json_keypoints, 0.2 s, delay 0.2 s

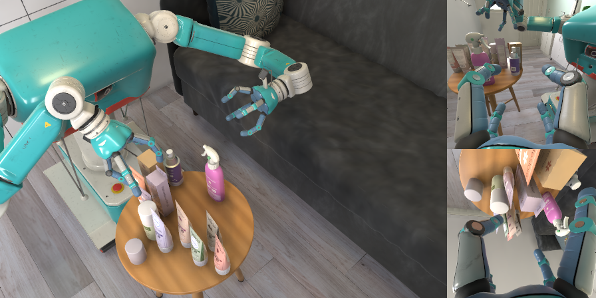R 595 -86 770, 48 31 -82, 33 80 50, 74, tips 0 -46 123, 97 0 108, 0 41 123, -94 0 110. L 529 228 672, -15 -98 -15, -72 1 69, 88, tips 0 51 123, 50 0 123, 0 -51 123, -50 0 123. Camera 1149 -285 1447, -53 40 -75, 64 76 -5
{"right": {"points": [537.3, -123.0, 868.6, 579.7, -122.9, 746.9, 611.0, -48.1, 793.9], "thumb": [0.0, -46.4, 123.5], "index": [96.5, 0.0, 108.1], "middle": [0.0, 40.7, 122.8], "ring": [-94.3, 0.0, 110.2]}, "left": {"points": [547.3, 345.1, 689.6, 490.5, 228.1, 709.3, 568.4, 227.5, 634.6], "thumb": [0.0, 50.6, 122.9], "index": [50.3, 0.0, 123.2], "middle": [0.0, -50.8, 122.9], "ring": [-50.4, 0.0, 123.2]}}

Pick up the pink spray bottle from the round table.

{"right": {"points": [528.8, -21.0, 877.9, 583.0, -51.4, 766.8, 607.8, 26.5, 790.1], "thumb": [0.0, -41.4, 123.2], "middle": [0.0, 40.4, 122.9], "ring": [-96.1, 0.0, 108.4]}, "left": {"points": [583.1, 371.1, 732.4, 513.3, 260.3, 746.7, 591.8, 254.3, 672.2], "thumb": [0.0, 50.8, 123.0], "index": [50.7, 0.0, 123.1], "middle": [0.0, -51.1, 122.9], "ring": [-50.7, 0.0, 123.2]}}
